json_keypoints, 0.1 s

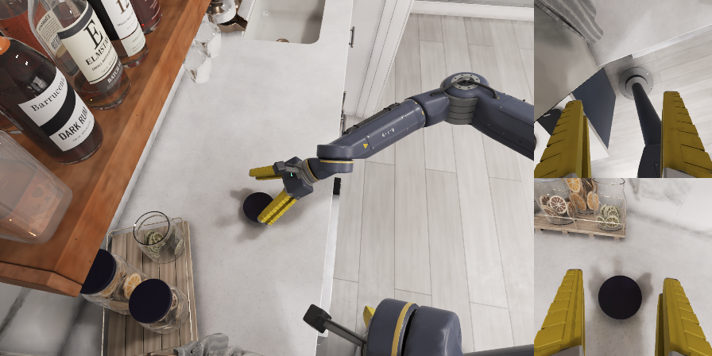R 762 -20 77, 61 57 -54, 68 -73 0, 110. L 391 216 296, 0 0 -100, 15 -99 0, 110. Camera 482 297 894, 31 -40 -86, -84 -54 -5
{"right": {"points": [688.5, -88.6, 142.6, 717.6, 27.7, 77.2, 806.6, -67.2, 77.5]}, "left": {"points": [390.7, 216.3, 415.7, 400.3, 151.9, 295.7, 381.1, 280.6, 295.7]}}

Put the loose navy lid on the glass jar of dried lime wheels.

{"right": {"points": [687.5, -88.7, 136.6, 716.6, 27.6, 71.3, 805.5, -67.4, 71.4]}}
